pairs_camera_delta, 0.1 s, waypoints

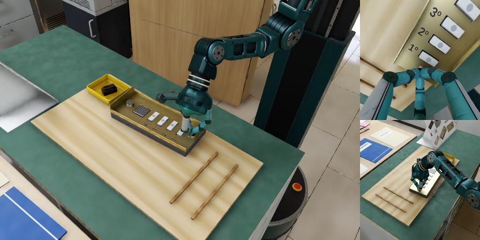R 35 29 929, -4 71 70, 49 -60 64, 2, tips 0 -9 151, 8 5 151, -8 5 151. Base. Camera 1591, 4 -71 -70

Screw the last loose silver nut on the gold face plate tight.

position x=+2 y=-8 z=-8 rotation rx=+1.5 ry=-14.9 rz=-14.8 grip=+8 thumb thumb_x=+0 thumb_y=-4 thumb_z=+2 index index_x=+2 index_y=+1 index_z=+2 middle middle_x=-3 middle_y=+2 middle_z=+2 | base forward=+1 left=+0 turn_left=+0.0
